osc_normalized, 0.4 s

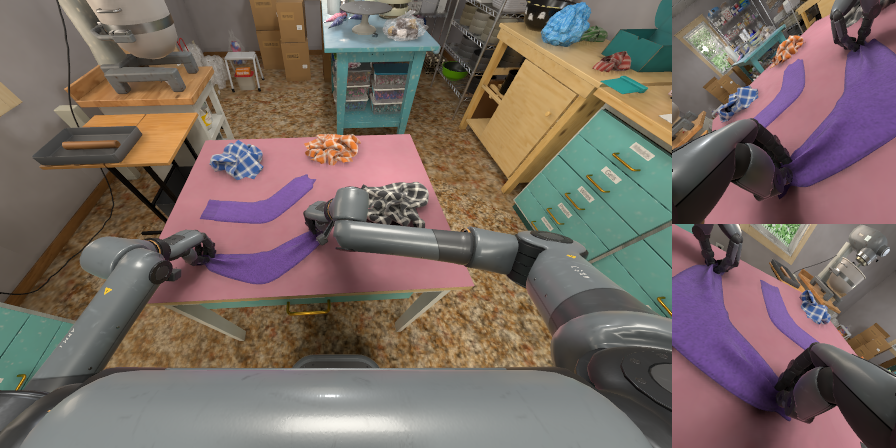R 498 51 133, 1 -1 -100, 69 72 0, 0, tips 17 45 121, 24 57 124, 6 57 124, -13 53 121. L 408 361 132, 0 -1 -100, -98 22 -1, 0, tips 17 -44 121, 24 -58 124, 6 -57 123, -13 -54 121. Base. Head 0 54. Camera 121 -1 696, 58 0 -81, 0 -100 0

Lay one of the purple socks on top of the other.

[0.000, 0.008, 0.060, 0.011, -0.011, 0.002, 1.00, 0.005, 0.007, -0.004, -0.006, -0.008, -0.003, 0.000, -0.008, -0.004, 0.000, 0.000, 0.000, 0.006, 0.006, 0.062, 0.000, 0.000, 0.000, 1.00, 0.000, 0.000, 0.000, 0.000, 0.000, 0.000, 0.000, 0.000, 0.000, 0.000, 0.000, 0.000, 0.000, 0.000, 0.000, 0.000, 0.000]
